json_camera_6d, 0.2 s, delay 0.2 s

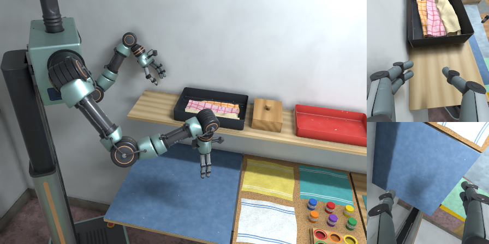R 68 158 1354, -9 69 72, 27 71 -65, 126, tips 0 -76 145, 12 74 146, -12 74 146. L -123 -218 1636, 57 77 30, -37 56 -74, 58, tips 0 38 146, 12 -37 147, -12 -37 147. Base. Camera 1975, 2 -82 -56
{"right": {"position": [0.068, 0.158, 1.354], "rotation": [0.958, -0.140, 0.250, 0.273, 0.710, -0.649], "gripper": 0.126, "thumb": [0.000, -0.076, 0.145], "index": [0.012, 0.074, 0.146], "middle": [-0.012, 0.074, 0.146]}, "left": {"position": [-0.123, -0.218, 1.636], "rotation": [0.734, -0.312, -0.603, -0.370, 0.561, -0.741], "gripper": 0.058, "thumb": [0.000, 0.038, 0.146], "index": [0.012, -0.037, 0.147], "middle": [-0.012, -0.037, 0.147]}, "base": [0.000, 0.000, 0.000]}

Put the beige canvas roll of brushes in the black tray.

{"done": true}
